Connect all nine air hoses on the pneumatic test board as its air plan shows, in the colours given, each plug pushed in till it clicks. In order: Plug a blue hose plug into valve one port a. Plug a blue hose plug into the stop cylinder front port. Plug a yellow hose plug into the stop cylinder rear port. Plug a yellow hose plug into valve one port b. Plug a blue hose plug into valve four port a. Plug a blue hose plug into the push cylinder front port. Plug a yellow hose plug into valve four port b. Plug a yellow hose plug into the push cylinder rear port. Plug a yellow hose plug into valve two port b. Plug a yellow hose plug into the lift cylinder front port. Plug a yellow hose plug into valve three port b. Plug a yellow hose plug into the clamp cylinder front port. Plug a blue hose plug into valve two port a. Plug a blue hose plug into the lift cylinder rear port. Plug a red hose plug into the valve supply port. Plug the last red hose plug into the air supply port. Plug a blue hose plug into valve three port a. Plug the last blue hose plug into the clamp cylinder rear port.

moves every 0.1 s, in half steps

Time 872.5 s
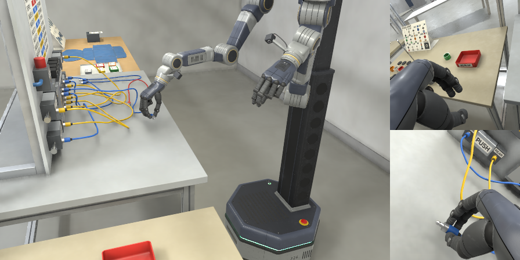C526 R456643580504599488413498450009t515537623i523561625m506561625r490543556l478542551e537596649 L550594497467594498555521581027t515474624i523432625m506432626r490459566l478461560e598613561

hold
hold
R513478523500504500500
R525456546501508497500
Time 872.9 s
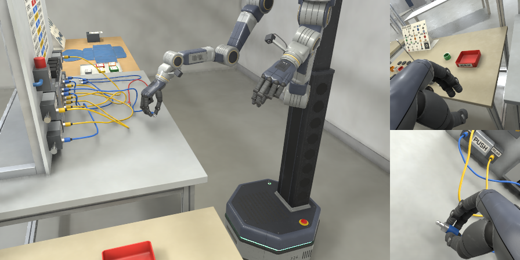C526 R457640583504599489412498452009t515537623i523561625m507561625r490543556l478542551e538598650 L550594497467594498555521581027t515474624i523432625m506432626r490459566l478461560e598613561

R533444557501510497500
R535440561503510497500
R534440564502510495500
R534440564502510495500
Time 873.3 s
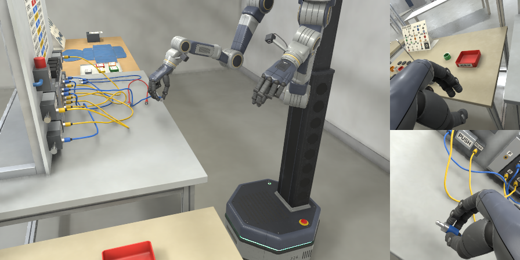C526 R465628596506599489409501459009t515537623i523561625m507561625r490543556l478542551e544604656 L550594497467594498555521581027t515474624i523432625m506432626r490459566l478461560e598613561

R534438564502512495500
R534438564502512495500
R536438563504510494500
R536438563504510494500t504521491
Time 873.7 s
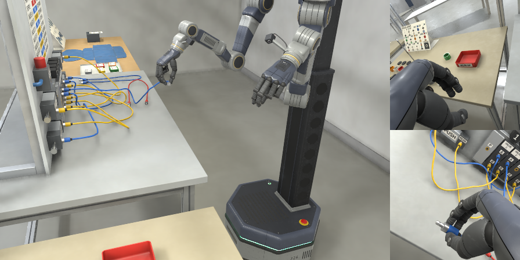C526 R471616607508599490406504466009t515537623i523561625m507561625r490543556l478542551e546606659 L550594497467594498555521581027t515474624i523432625m506432626r490459566l478461560e598613561

R534438564502512495500
R532444560502510495500
R522464538
R508486516501502497500
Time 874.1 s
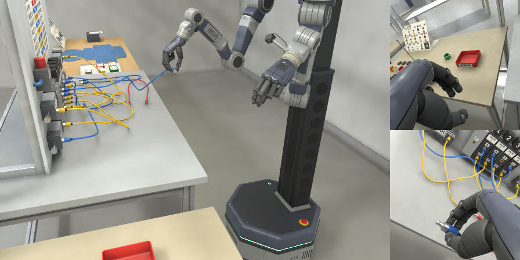C526 R478605618510599490404506472009t516537623i523561625m507561625r490543556l478542551e546606660 L550594497467594498555521581027t515474624i523432625m506432626r490459566l478461560e598613561

hold
hold
hold
hold
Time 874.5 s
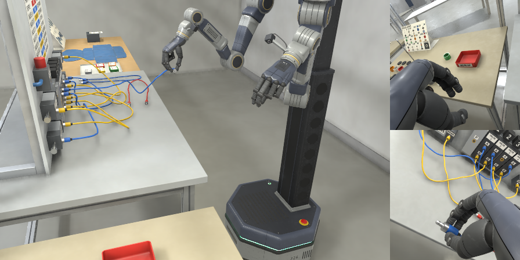C526 R477605619510599490404507472009t516537623i523561625m507561625r490543556l478542551e545606659 L550594497467594498555521581027t515474624i523432625m506432626r490459566l478461560e598613561

hold
B502501500
B508504500
R500500500 B518509500
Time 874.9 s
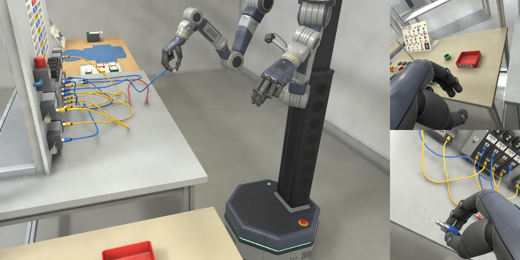C526 R476605617510599490404507472009t516537623i523561625m507561625r490543556l478542551e544606658 L549593496467594498555521581027t515474624i523432625m506432626r490459566l478461560e597613560

B527514500
B535519500
B542522500
B548525500
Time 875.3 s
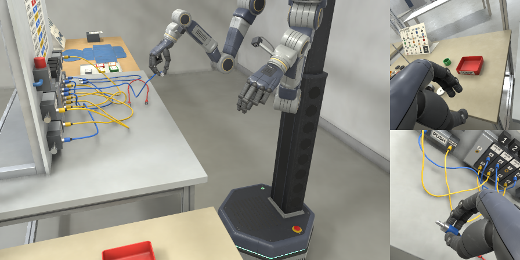C526 R463605603510599490404507472009t516537623i523561625m507561625r490543556l478542551e533606646 L536594482467594498555521581027t515474624i523432625m506432626r490459566l478461560e586613548

B552527500
B554529500
B555529500
B555529500
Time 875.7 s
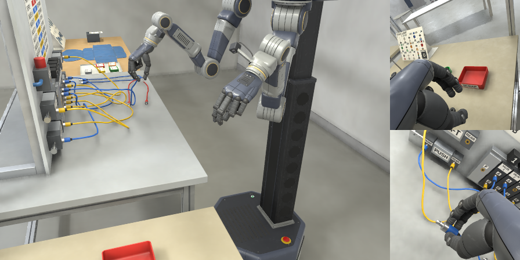C526 R444605584510599490404507472009t517537623i523561625m507561625r490543556l478542551e514606627 L517594463467594498555521581027t515474624i523432625m506432626r490459566l478461560e567613529

B554528500
B550526499
B544523499
B538520500
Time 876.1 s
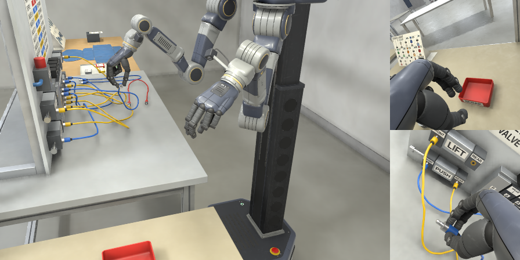C526 R427605567511599491404508472009t517537623i523561625m507561625r490543556l478542551e497606610 L500594445467595498555521581027t515474624i523432625m506432626r490459566l478461560e550613511

B531516500
B522512500
B513507500
hold
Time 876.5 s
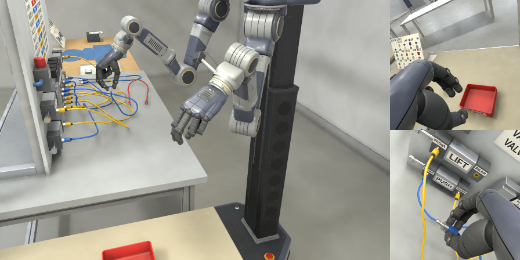C526 R420605560511599491404508472009t517537623i523561625m507561625r490543556l478542551e489606601 L493594439467594498555521581027t515474624i523432625m506432626r490459566l478461560e542613503

hold
Rt501521491i498489496m499488494 B500500500
hold
hold
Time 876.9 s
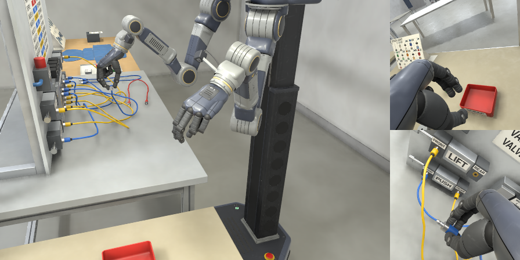C526 R421605561510599490404507472009t516537623i523561625m506560624r490543556l478542551e489606601 L494594439467594498555521581027t515474624i523432625m506432626r490459566l478461560e542613503

hold
R492500502499514498500
R485502505497528495500
R482502504497532493500
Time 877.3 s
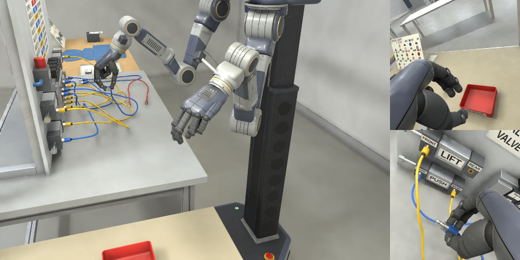C526 R419606560511599488402509482009t516537623i523561625m506560624r490543556l478542551e488605600 L493594439467594498555521581027t515474624i523432625m506432626r490459566l478461560e542613503

R480504500497532495500
R480506500496532495500
R478504501496532495500
R479504503496532495500
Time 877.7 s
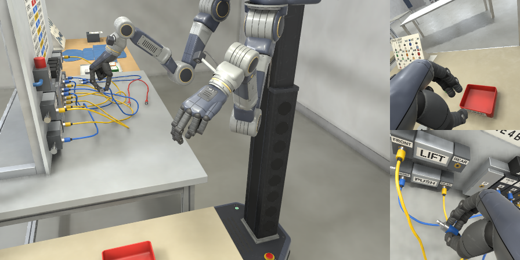C526 R413607560512598482401514509009t516537623i523561625m506560624r490543556l478542551e486603597 L493594439467594498555521581027t515474624i523432625m506432626r490459566l478461560e542613503

R481504502496532495500
R481504502496532495500
R482504504496532495500
R482504504494532496500
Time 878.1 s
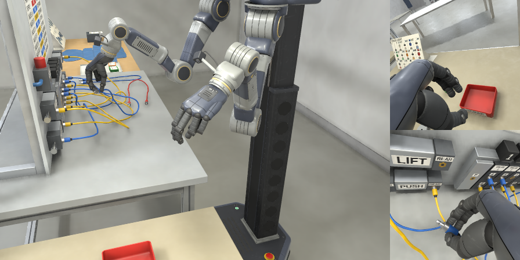C526 R409608560511596475407518532009t516537623i523561625m506560624r490543556l478542551e484601594 L493594439467594498555521581027t515474624i523432625m506432626r490459566l478461560e542613503

R481504502494532496500
R481502502494532496500
R483504501494532496500
R483504501493532499500
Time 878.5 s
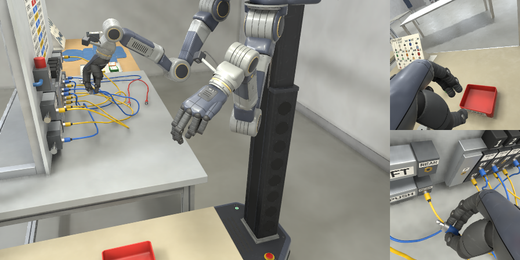C526 R404609559507595469418523553009t516537623i523561625m506560624r490543556l478542551e482598591 L493594439467594498555521581027t515474624i523432625m506432626r490459566l478461560e542613503

R481504502493532499500
R481504502493532499500
R482504504493532499500
R484504503493532499500
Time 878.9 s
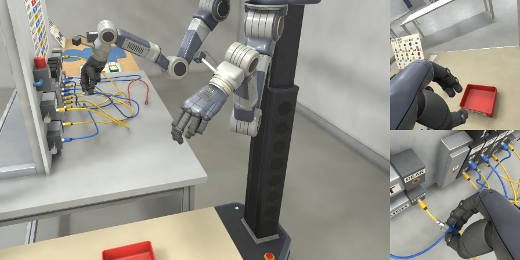C526 R399610559499593463434527570009t516537623i523561625m506560624r490543556l478542551e480595588 L493594439467594498555521581027t515474624i523432625m506432626r490459566l478461560e542613503

R483502501493532499500
R479504498494532501500
R477506497495532503500
R473506495495532504500
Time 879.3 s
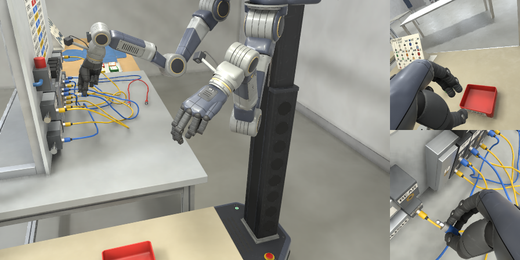C526 R394612558489591460452530583009t516537623i523561625m506560624r490543556l478542551e478592586 L493594439467594498555521581027t515474624i523432625m506432626r490459566l478461560e542613503

R470506492494532507500
R467506491496530506500
R470506492496528506500
R483502497498518505500
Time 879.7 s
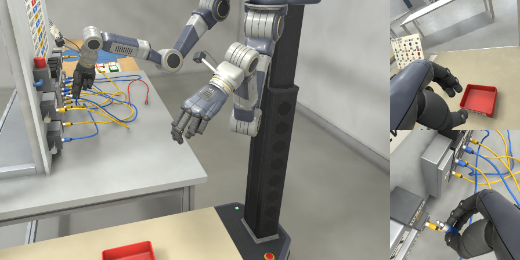C526 R387613556477589461468531590009t516537623i523561625m506560624r490543556l478542551e475586583 L493594439467594498555521581027t515474624i523432625m506432626r490459566l478461560e542613503

hold
R501498502
hold
hold
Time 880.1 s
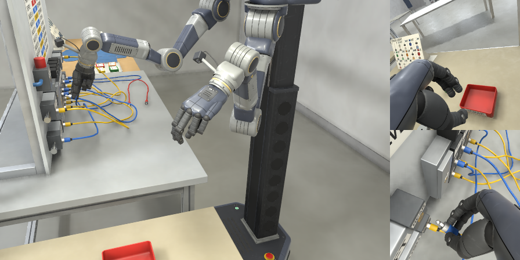C526 R386613556475589462470530591009t516537623i523561625m506560624r490543556l478542551e474586582 L493594439467594498555521581027t515474624i523432625m506432626r490459566l478461560e542613503

R487496495502498490500
R473496490503494483500t500521492m499489495
R472494493503496488500
R480498496
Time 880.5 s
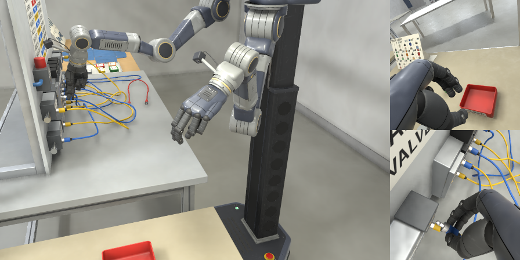C526 R381613553484592463471531591009t515536623i523561625m506561624r490543556l478542551e468576581 L493594439467594498555521581027t515474624i523432625m506432626r490459566l478461560e542613503

R486496498
R491496500
R496496502
hold
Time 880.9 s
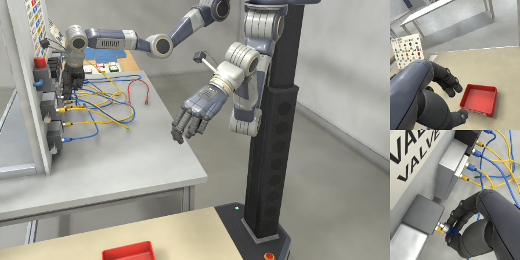C526 R379613553484592464471531591009t515536623i523561625m506561624r490543556l478542551e465572581 L493594439467594498555521581027t515474624i523432625m506432626r490459566l478461560e542613503

Rt503522491i499490497
hold
Rt503520492i499491497
R499496503t502518493i499492497m500490496
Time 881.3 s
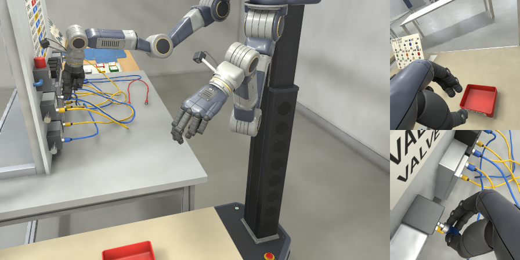C526 R379613553484592464471531591009t515536623i523561625m506561624r490543556l478542551e465572581 L493594439467594498555521581027t515474624i523432625m506432626r490459566l478461560e542613503

R498492505t502516494m500491496
R498490505t502515495i499493498
R498488505t502514495m500492497
R496488506i500494498
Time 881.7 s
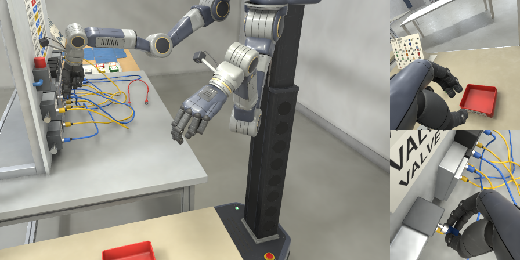C526 R379612553484592463471531591010t515536624i523561625m506561624r490543556l478542551e465572581 L493594439467594498555521581027t515474624i523432625m506432626r490459566l478461560e542613503

R495490504m500493497
R489494501
R483496497i499496499
hold
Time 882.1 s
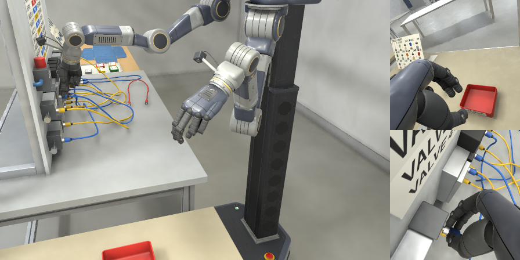C526 R376610553484592463471531591005t513539623i523558624m506560624r490543556l478542551e463568582 L494594439467594498555521581027t515474624i523432625m506432626r490459566l478461560e542613503

Rt505513495m500491496
Rt502503499m500496499
Rt501498501i501501500m500498500r500500501l501499501
Rm500499500r500499502
R505502502t500495502i501503501m500501501r500499504l501498502
R511498504t500490502i500507501m500505501l501499505
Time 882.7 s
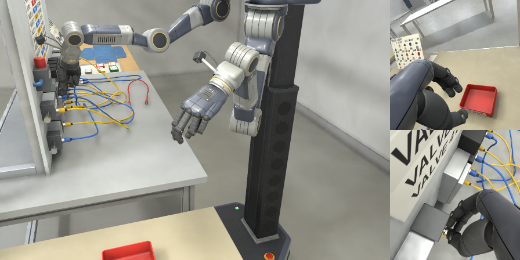C526 R376610553483592463471531591003t515540622i523558624m506559624r490542558l479540552e463567582 L493594439467594498555521581027t515474624i523432625m506432626r490459566l478461560e542613503

Rt500487502i500508501m500508501r500499507l500499504
Rt500489501l500499503
Ri500504500r500499505l500500502
Rr500500502l500500502
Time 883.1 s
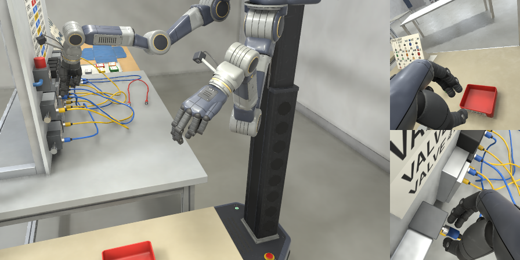C526 R377610553484592463471531591024t515527624i523566625m506567625r490541565l479539557e464569581 L493594439467594498555521581027t515474624i523432625m506432626r490459566l478461560e542613503

Ri500501500r500500501l500500502
Rl500500502
R504500505
R513504505497502508500
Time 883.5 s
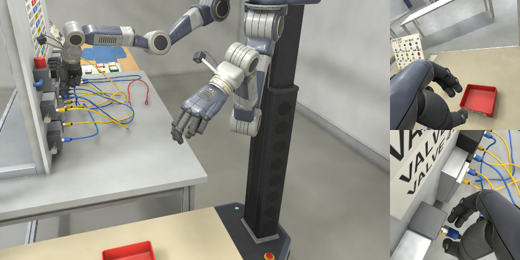C526 R377610553484592463471531591025t515527624i523567625m506567625r490541566l478539559e464569581 L493594439467594498555521581027t515474624i523432625m506432626r490459566l478461560e542613503

R523510507495504513500
R528512507496504515500
R528508507496504515500
R519506507
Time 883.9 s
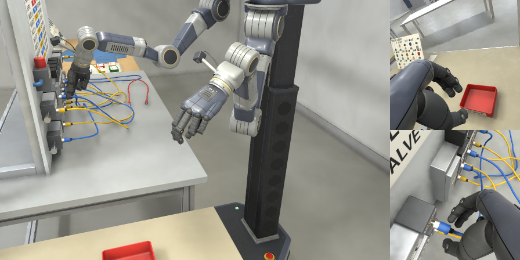C526 R382612554473588461470531590025t515527624i523567625m506567625r490541566l478539559e472582582 L494594439467594498555521581027t515474624i523432625m506432626r490459566l478461560e542613503

R506502504499502503500
hold
hold
Rt500504500i500497500m500496500
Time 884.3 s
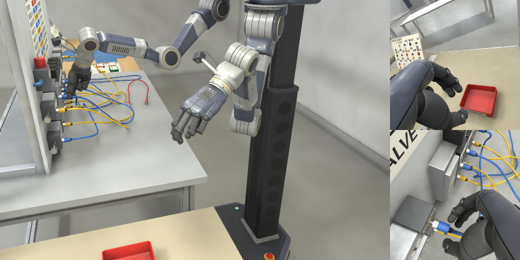C526 R382612554471588461471531591025t515527624i523567625m506567625r490541566l478539559e473584582 L493594439467594498555521581027t515474624i523432625m506432626r490459566l478461560e542613503

Rt500505500i500496500m500495500
Rm500495500
R501498502t500504500i500496500m500495500
Rt500504500i500496500m500495500
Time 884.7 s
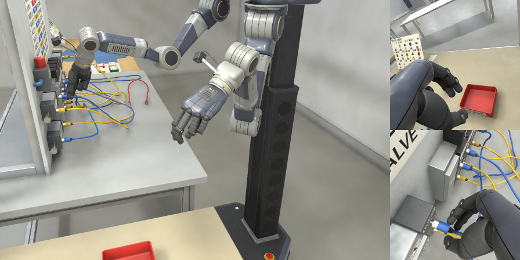C526 R382612554471588461471531591014t515532624i524563625m506560625r490541566l478539559e473583582 L493594439467594498555521581027t515474624i523432625m506432626r490459566l478461560e542613503

Rt500504500i500498500m500495500
Rt500504500i500501500m500495500
Rt500504500i500502500m500495500
Rt500504500m500494500
